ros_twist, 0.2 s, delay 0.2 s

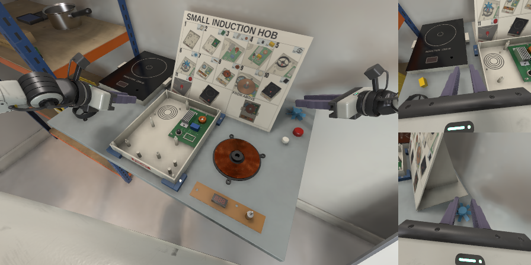R 689 -214 69, 56 58 -59, 72 -70 -1, 34. L 537 381 76, 73 -16 -66, -21 -98 -1, 28. Base. Head 15 52. Camera 142 19 491, 59 16 -79, 26 -97 0

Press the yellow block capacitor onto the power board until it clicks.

right_twist: {linear: {x: 0.000, y: 0.000, z: 0.000}, angular: {x: 0.00, y: 0.00, z: 0.00}}
right_gripper: {position: 0.034}
left_twist: {linear: {x: 0.061, y: 0.235, z: -0.016}, angular: {x: -0.05, y: -0.04, z: 0.65}}
left_gripper: {position: 0.028}
cmd_vel: {linear: {x: 0.000, y: 0.000}, angular: {z: 0.00}}
head: {pan: 0.00, tilt: 0.00}
